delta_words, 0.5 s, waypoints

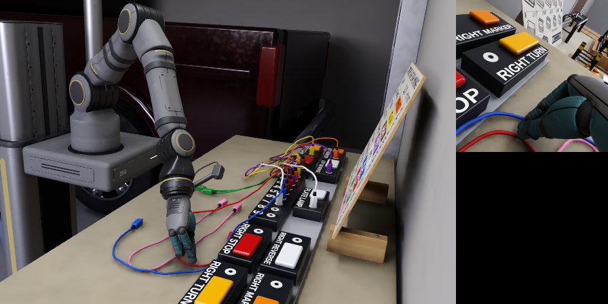R -42 411 663, 33 94 -8, -23 0 -97, 0, tips 11 36 105, 15 41 105, 5 37 56. Base. Camera 432, 2 29 96, 100 -6 0

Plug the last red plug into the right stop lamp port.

R left 58 up 17 away 1t501501499i500501500m500500501 B500500500
